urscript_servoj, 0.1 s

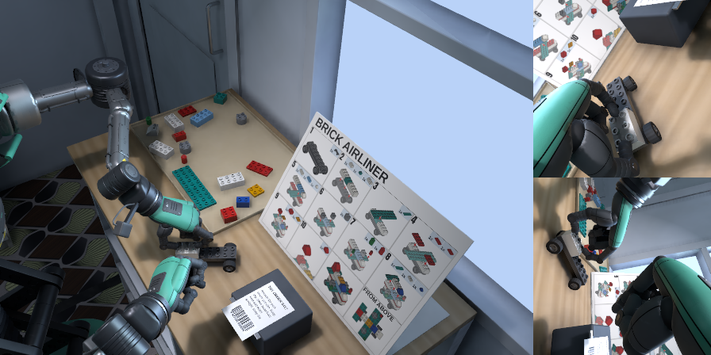R joints 50 60 -34 116 104 -44 -74, 533 -113 964, 61 35 -71, -14 93 34, 0, tips 21 44 80, 17 48 125, 6 44 75, -10 40 66, -22 39 60. L joints 97 39 -92 121 47 -83 85, 490 41 875, 2 -1 -100, -100 2 -2, 20, tips 17 -23 105, 17 -72 106, 6 -45 63, -10 -43 56, -22 -41 51. Torso joints 187. Base. Camera 622 -628 1717, 4 72 -69, 100 -6 0
servoj([0.8644, 1.0510, -0.5931, 2.0215, 1.8103, -0.7754, -1.2928]) # right
rq_move(255) # right
set_thumb([0.021, 0.044, 0.080]) # right
set_index([0.017, 0.048, 0.125]) # right
set_middle([0.006, 0.044, 0.075]) # right
set_ring([-0.010, 0.040, 0.066]) # right
set_little([-0.022, 0.039, 0.060]) # right
servoj([1.6955, 0.6738, -1.6004, 2.1141, 0.8223, -1.4463, 1.4767]) # left
rq_move(201) # left
set_thumb([0.017, -0.023, 0.105]) # left
set_index([0.017, -0.072, 0.106]) # left
set_middle([0.006, -0.045, 0.063]) # left
set_ring([-0.010, -0.043, 0.056]) # left
set_little([-0.022, -0.041, 0.051]) # left
set_torso([0.187])
set_base([0.000, 0.000, 0.0000])

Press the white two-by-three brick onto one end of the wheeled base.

servoj([0.8705, 1.0444, -0.5950, 2.0124, 1.8105, -0.7813, -1.2941]) # right
servoj([1.6763, 0.6667, -1.6190, 2.0995, 0.8070, -1.4327, 1.4773]) # left
rq_move(241) # left
set_thumb([0.017, -0.033, 0.104]) # left
set_index([0.018, -0.061, 0.104]) # left
set_middle([0.006, -0.044, 0.063]) # left
set_ring([-0.010, -0.042, 0.056]) # left
set_little([-0.021, -0.041, 0.051]) # left
set_torso([0.186])
set_base([0.000, 0.000, -0.0002])
